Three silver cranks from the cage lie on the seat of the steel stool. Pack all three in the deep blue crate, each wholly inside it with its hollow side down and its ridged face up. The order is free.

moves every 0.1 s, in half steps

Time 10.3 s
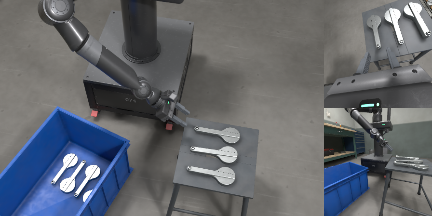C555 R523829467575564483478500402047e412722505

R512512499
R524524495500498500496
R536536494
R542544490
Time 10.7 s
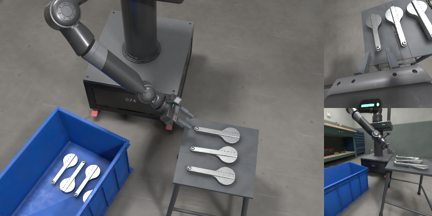C555 R529835466575564484479500402043e417726503

R547548492
R545546492500500500497
R536536494
R524524495
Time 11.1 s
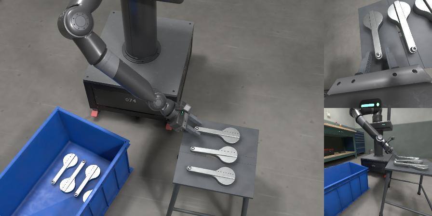C555 R537844465575564484479500402040e426735501

R512512497
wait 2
R498500499500500500496
hold
R500500500500500500496
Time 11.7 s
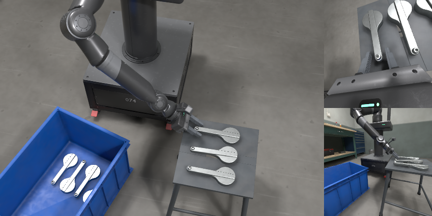C555 R538845464575564484479500402040e428737501

hold
hold
R500498500500500500496
hold
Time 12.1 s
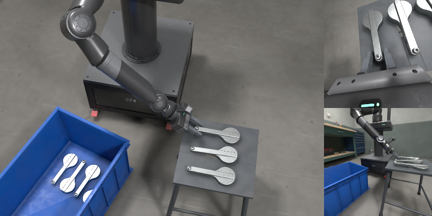C555 R538845464575564484479500402032e428737501

R500500500500500500496
R500500500
R500500500500500500496
hold
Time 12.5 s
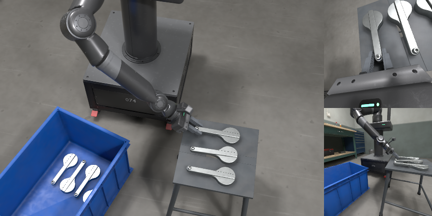C555 R538845464575564484479500402025e428737501

R500500500500500500496
hold
R500498500500500500496
hold
R500500500500500500496
R500500500500500500505
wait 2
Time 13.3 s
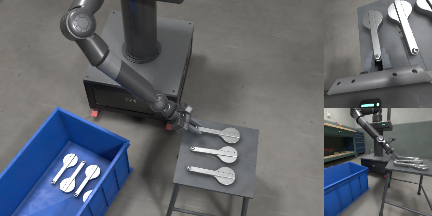C555 R538845464575564484479500402021e428737501

R502482501
R505460498
R513436495502500505500
R524424495503500512500
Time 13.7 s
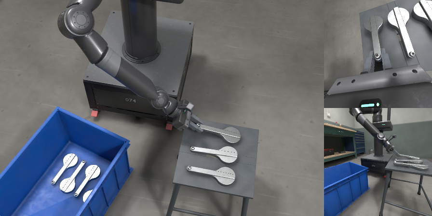C555 R539838464574565484479500402021e428730499

R536418494507500525500
R543420493508498536500
R546432490507498538500
R548444490506500536500
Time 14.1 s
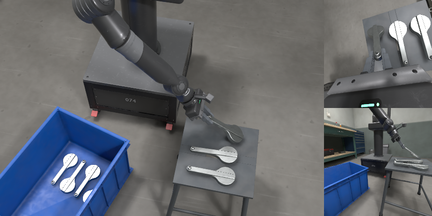C555 R547822463558581488480500402021e452696486

R548454490508500532500
R549458489507500529500
R547462488505500528500
R542468488503500523500e689436572
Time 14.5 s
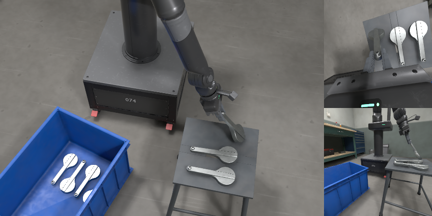C555 R555815461541591492479501402021e498670492

R537476490503500519500e640468564
R520488494501500512500
R510494498499500506500
hold
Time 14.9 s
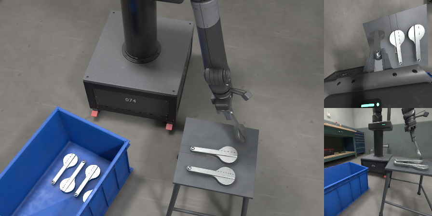C555 R561811459530595493479500402021e517665501

hold
hold
R500500500
R500500500501500498490
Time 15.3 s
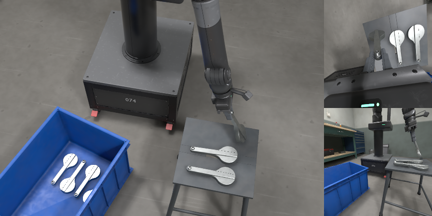C555 R562811459530595493479499402021e518665501

hold
hold
hold
R500494500
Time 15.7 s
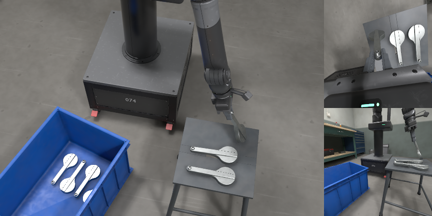C555 R561811459530595493479500402021e517665501

R496480500
R487462501
R466444503500502500500
R441440505501504503500
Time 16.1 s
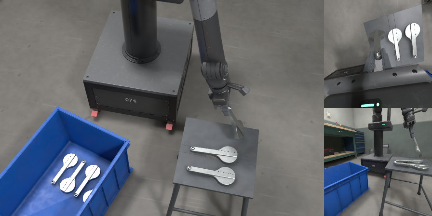C555 R557802460530595493478500402021e515659502

R408456505501506503500
R384480506501506503500
R370494506502508501500
R370496508502508501500
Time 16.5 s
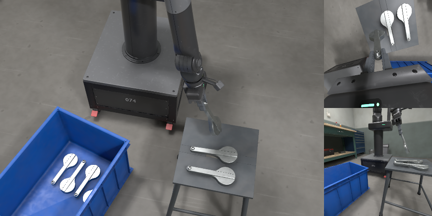C555 R533798461528596492473500404021e498650500

R368500507501506503500
R370502508501506503500
R370506508501508503500
R370506508499508502500
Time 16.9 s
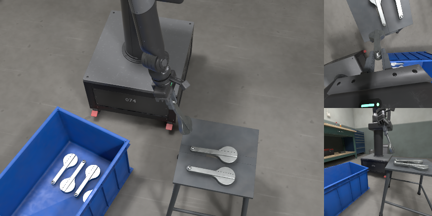C555 R505799463526596491469500405021e475647497

R371508509499506502500
R370512508502506501500
R370514506502508501500
R370516508501508503500
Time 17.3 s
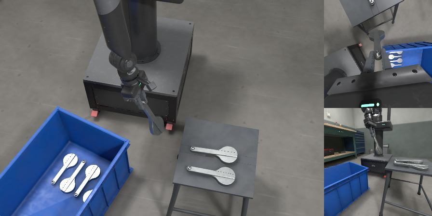C555 R478801464525596490464500407021e453648497

R371518509501508503500
R372522507501508503500
R372528507501506503500
R374534508501506503500
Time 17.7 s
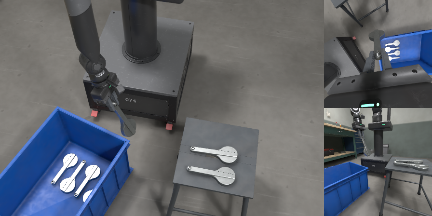C555 R452807466523597490459500409021e437652500

R379544508499508502500
R383554508499508502500
R390566506501506503500
R401578507501504503500
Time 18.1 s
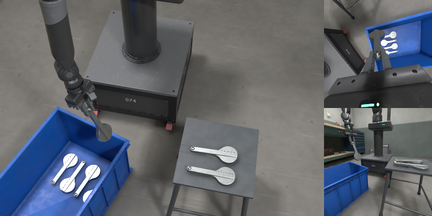C555 R428819467521597490455500411021e422663502

R417592505499504502500
R435600504499504502500
R457596503
R478582501
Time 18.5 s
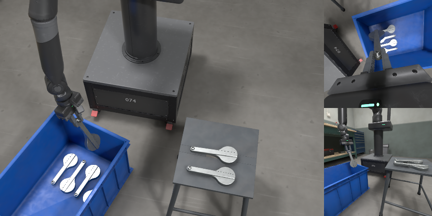C555 R415840468520597489453500412021e413683502

R491560500
R498540499
R500518500
hold
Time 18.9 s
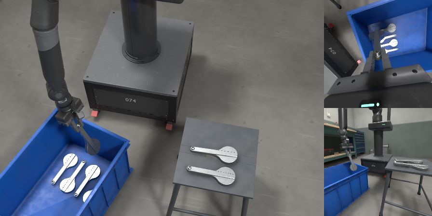C555 R415847468520597489453500412021e412693502

hold
hold
R498502499500502500500
R490514502500504500500
R482528507500506500500
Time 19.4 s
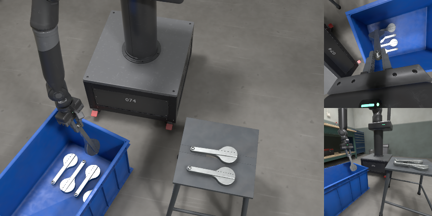C555 R414848468519597489452500412021e411694502

R470548513498510499500
R460566515498512499500
R454586519498514499500
R454600519498516499500
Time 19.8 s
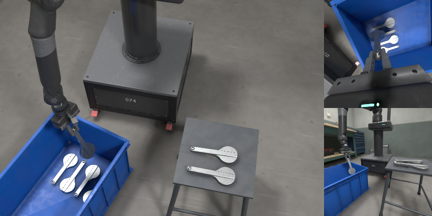C555 R406862471519597487445499416021e407708506

R461612518498514499500
R470616513499510502500
R482610507
R492596503497502501500
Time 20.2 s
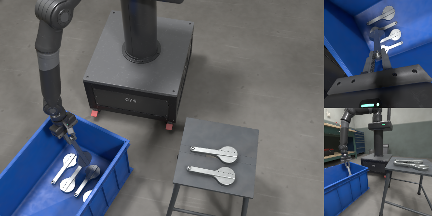C555 R400885474518597485439499421021e409733511

R498576499
R498560499
R499546497
R503534499
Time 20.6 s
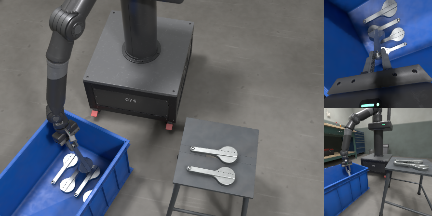C555 R400899474518597484438499421021e415751517

R500518500
hold
hold
hold
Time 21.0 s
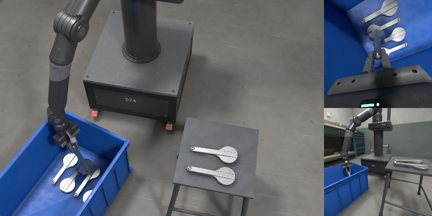C555 R400902474518597484439498421021e417754518

R500500500500500500528
hold
hold
R500498500
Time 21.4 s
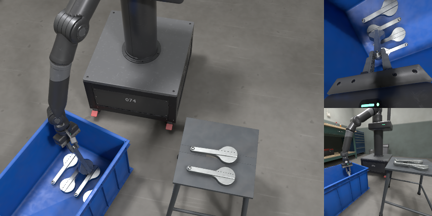C555 R400902474517597484439498421023e417754518

hold
hold
hold
hold
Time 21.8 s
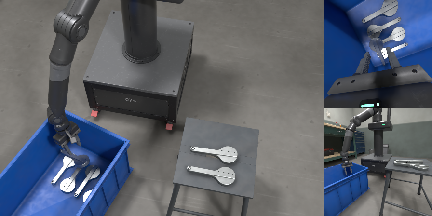C555 R400902474518597484439498421049e417754518

hold
hold
hold
hold
